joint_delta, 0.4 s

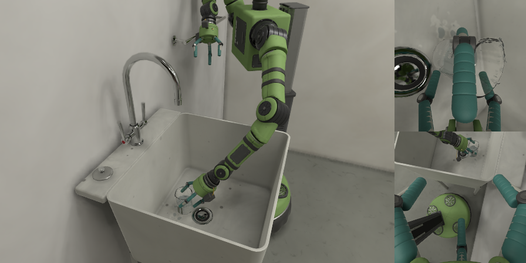R joints 155 12 -129 141 0 -4 -64, 289 90 1085, 14 67 -73, 96 10 27, 102. L joints 16 57 -67 63 -139 -4 -61, 443 434 611, 64 -12 -76, 75 -14 65, 81. Torso joints 731. Camera 498 1186 1465, -12 -82 -56, -99 15 -1

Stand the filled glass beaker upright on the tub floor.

R500500500501500499500501 L469532550561504531484460
